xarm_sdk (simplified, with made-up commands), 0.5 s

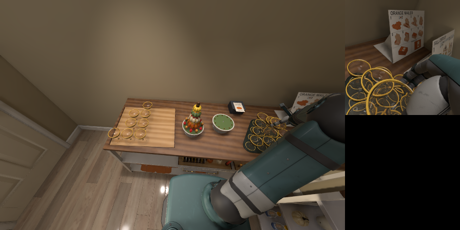R 485 -427 287, 29 11 -95, 33 -94 -1, 75, tips 15 -5 125, 21 86 126, 4 84 126. Base. Camera 16 180 858, 63 6 -77, 10 -100 0
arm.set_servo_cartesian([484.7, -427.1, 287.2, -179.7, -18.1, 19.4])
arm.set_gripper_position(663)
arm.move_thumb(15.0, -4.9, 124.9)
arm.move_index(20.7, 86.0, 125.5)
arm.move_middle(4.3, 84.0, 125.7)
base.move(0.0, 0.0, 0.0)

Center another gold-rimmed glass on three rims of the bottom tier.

arm.set_servo_cartesian([482.6, -428.3, 233.2, -179.8, -18.2, 19.5])
arm.set_gripper_position(530)
arm.move_thumb(15.6, 11.8, 127.1)
arm.move_index(20.1, 74.5, 125.1)
arm.move_middle(4.8, 77.6, 125.0)
